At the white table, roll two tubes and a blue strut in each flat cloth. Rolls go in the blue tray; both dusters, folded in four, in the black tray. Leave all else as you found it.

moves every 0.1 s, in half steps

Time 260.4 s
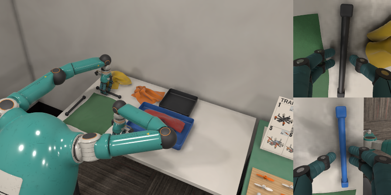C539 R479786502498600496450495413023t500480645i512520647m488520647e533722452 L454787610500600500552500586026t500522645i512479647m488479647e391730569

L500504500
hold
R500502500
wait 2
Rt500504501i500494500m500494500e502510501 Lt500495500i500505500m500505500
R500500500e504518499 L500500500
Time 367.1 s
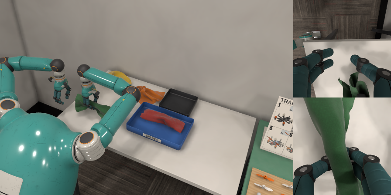C539 R439770554512599492440501420000t500488643i512502646m488500645e494719518 L396769565500600500552500586032t500525646i512476647m488476647e322720576

R511524526498504501500
R513524527498504501500
R513520527496502505500e502510501
R514518525496502507500
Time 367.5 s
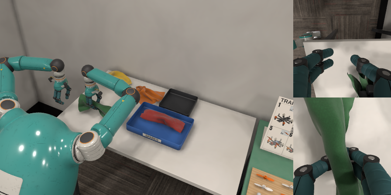C539 R441775559509599489438497421000t500488643i512502646m488500645e494723519 L396769565500600500552500586032t500525646i512476647m488476647e322720576

R514518525497502510500
R512518524497500510500
R512514522498500508500
R511512520498500508500
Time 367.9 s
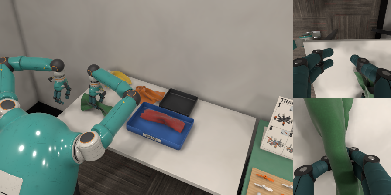C539 R444779564503599486438491422000t500488643i512502646m488500645e495726519 L396769565500600500552500586032t500525646i512476647m488476647e322720576

R509510519498500506500
R506508516498500506500
R504504509
hold
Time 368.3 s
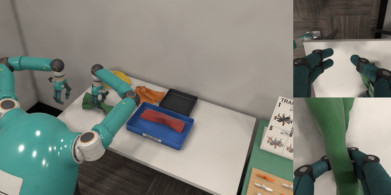C539 R445781568498599485438487422000t500488643i512502646m488500645e494728519 L396769565500600500552500586032t500525646i512476647m488476647e322720576

hold
hold
R500500500
hold
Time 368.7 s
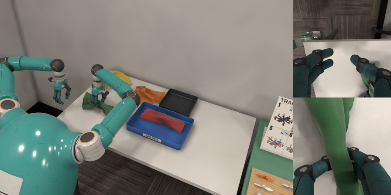C539 R445781568498599485438487422000t500488643i512502646m488500645e494728519 L396769565500600500552500586032t500525646i512476647m488476647e322720576

R500502500
R500504500
R500506500
R500506500
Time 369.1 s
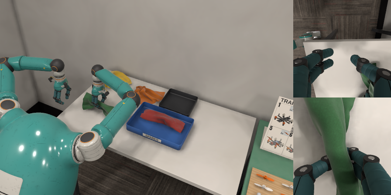C539 R445781568498599485438488422000t500488643i512502646m488500645e494729519 L396769565500600500552500586032t500525646i512476647m488476647e322720576

R498506499
R498504499
R500504500
R502506501
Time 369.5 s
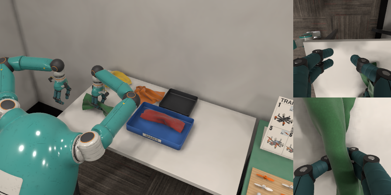C539 R445783568498599485438487422000t500488643i512502646m488500645e494729520 L396769565500600500552500586032t500525646i512476647m488476647e322720576

R500506500
R500504500
R500504500
R500506500
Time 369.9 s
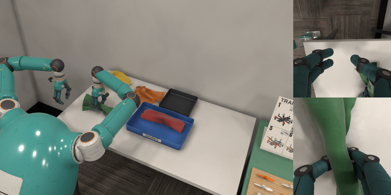C539 R445784568498599485438487422000t500488643i512502646m488500645e494730520 L396769565500600500552500586032t500525646i512476647m488476647e322720576

R500506500
R500506500
R500506500
hold
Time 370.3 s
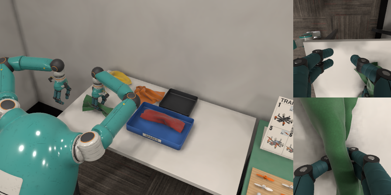C539 R445785568498599485438488422000t500488643i512502646m488500645e495731520 L396769565500600500552500586032t500525646i512476647m488476647e322720576

R500502500
hold
hold
hold
